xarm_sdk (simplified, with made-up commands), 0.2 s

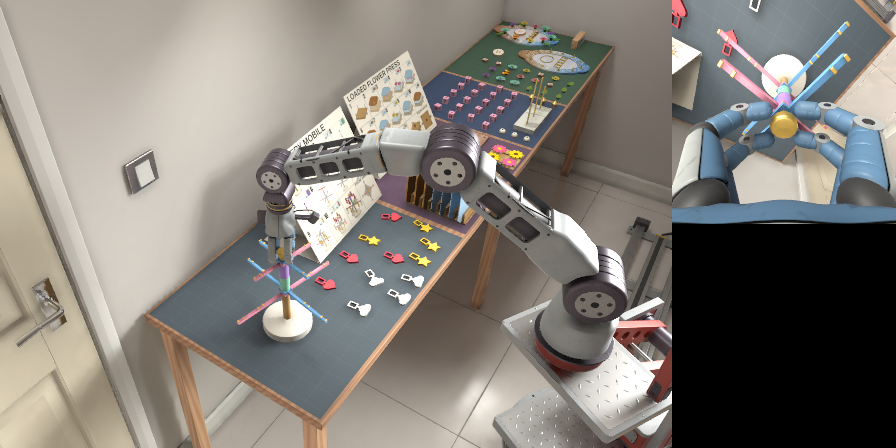R 791 -466 1033, 0 0 -100, 47 88 0, 21, tips 19 -19 131, 18 19 131, -18 19 131, -18 -19 130. Base. Camera 1164 559 2047, -34 -68 -64, -89 45 0
arm.set_servo_cartesian([790.9, -466.2, 1033.2, -179.9, 0.1, 151.8])
arm.set_gripper_position(143)
arm.move_thumb(18.6, -18.6, 131.0)
arm.move_index(18.4, 18.6, 130.7)
arm.move_middle(-18.4, 18.8, 130.6)
arm.move_ring(-18.4, -18.8, 130.4)
base.move(0.0, 0.0, 0.0)

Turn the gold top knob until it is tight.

arm.set_servo_cartesian([790.9, -466.1, 1033.2, -179.9, 0.1, 151.7])
arm.set_gripper_position(88)
arm.move_thumb(18.7, -13.6, 131.0)
arm.move_index(18.4, 13.7, 130.7)
arm.move_middle(-18.4, 13.8, 130.6)
arm.move_ring(-18.4, -13.8, 130.4)
base.move(-0.1, 0.1, 0.0)
